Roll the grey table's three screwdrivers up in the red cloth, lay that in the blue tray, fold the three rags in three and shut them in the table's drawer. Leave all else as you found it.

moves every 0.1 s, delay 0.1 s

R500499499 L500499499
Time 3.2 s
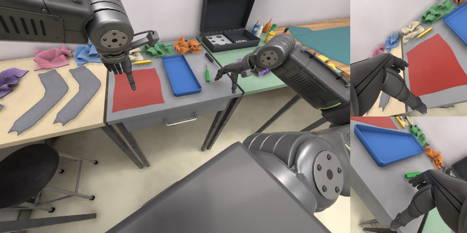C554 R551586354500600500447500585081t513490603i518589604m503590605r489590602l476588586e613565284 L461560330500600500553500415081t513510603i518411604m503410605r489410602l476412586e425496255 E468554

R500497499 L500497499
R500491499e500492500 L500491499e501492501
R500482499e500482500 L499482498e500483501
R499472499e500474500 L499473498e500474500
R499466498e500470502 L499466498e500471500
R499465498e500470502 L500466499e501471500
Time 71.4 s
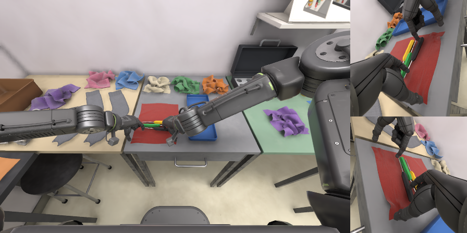C549 R493611322499600502437498578036t513505606i513572607m505537561r492534555l482533549e573528305 L457611323502600502434502425036t512495606i513428607m505463561r492466554l482467549e379545269 E500549

R500502499t500501499i500500499 L501502499t500500499i500501499
Rt500503500i500497500 Lt500497500i500504500
R500502499t500505500i500495500 L501502499t500495500
Rt500505500i500495500 Li500505500
R501502499i500496500 L501501499i500504500
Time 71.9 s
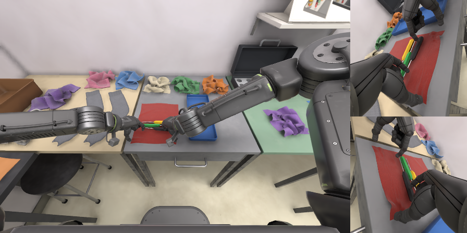C549 R493612322499600502437498578039t513504605i513575606m505537562r492534556l482533550e573529305 L457612323502600502434502425038t512496605i513427606m505463562r492466556l482467550e379545270 E500549

Rt500503500i500495500 L501501499t500497500i500504500
Rt500503500
Rt500503500 Lt500497500
Rt500512499i500489499m500500499r500500499l501500499 Li500504500
Rt500501500i499500500m499500500r500500499 Lt501485498i501517497m500500498r500500498l501500498
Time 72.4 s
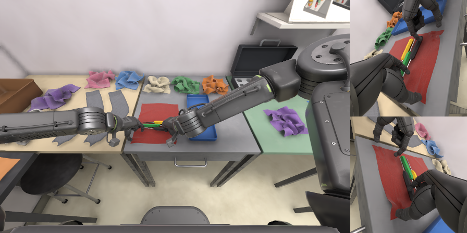C549 R493613322499600502437498578030t513509605i513568605m505537562r492534556l482533550e573529305 L457612323502600502434502425031t512491605i513432606m505463562r492466556l482467550e379545270 E500549

Rt500499500i500502500m500500501r500501500 Lt501500500i500501500m501500500r500500499l501500500
R501500499t500496500m500500501r500500501 L501500500t500501500i500495500m500500501
R500503500500499501500i500502500 L502502502i499490501m500500501r500500501l500500501
R499505501 L503505505
R499508501501500501500 L504507506501500499500
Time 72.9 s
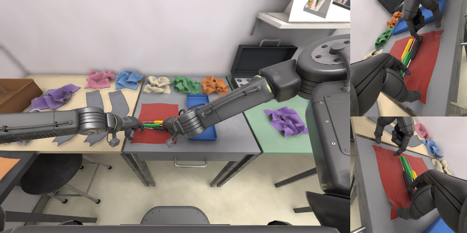C549 R493613322499600502437498578028t513511604i513568605m505537563r492534556l483533550e573530305 L457613323502600502434502425027t513488605i513434605m505463563r492466555l483467550e379545270 E500549

R499509501502500501500 L503509505
R500509500 L502510503
R500509500501500501500l500500501 L501510501
R501509499 L501510499
R501508499 L501508499
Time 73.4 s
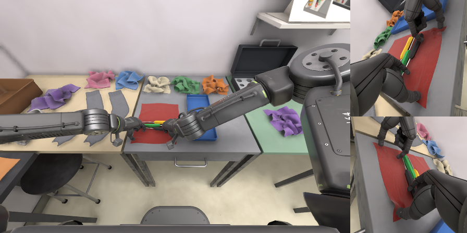C549 R492617323498600503437496577028t513511604i512568605m505537563r492534556l483533550e573534306 L458616325503600502434504425028t513489605i512432605m505463562r492466556l482467550e380547272 E500549

L501505499
hold
hold
hold
R500502500t500502501i500497500 L500503500501500499500t501495500i500504500
